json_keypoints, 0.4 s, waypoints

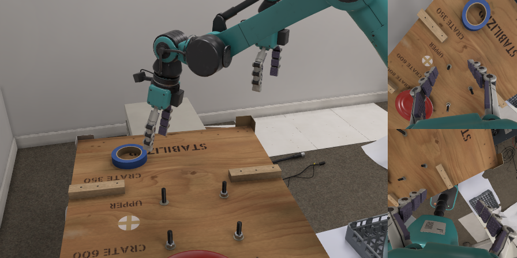R 495 -56 433, 0 0 -100, 0 -100 0, 116. L 692 196 330, 20 4 -98, 16 -99 -1, 77. Camera 135 949 870, 44 -75 -48, -86 -50 0
{"right": {"points": [495.3, -55.9, 553.3, 495.2, 11.8, 433.1, 495.3, -124.2, 433.4]}, "left": {"points": [668.5, 191.2, 447.5, 700.1, 148.3, 329.5, 684.6, 244.3, 330.4]}}

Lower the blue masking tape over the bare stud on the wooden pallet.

{"right": {"points": [495.4, -56.1, 553.2, 495.2, 11.8, 433.1, 495.3, -124.2, 433.2]}, "left": {"points": [805.9, 139.2, 357.3, 854.4, 101.2, 243.4, 831.4, 195.7, 243.7]}}
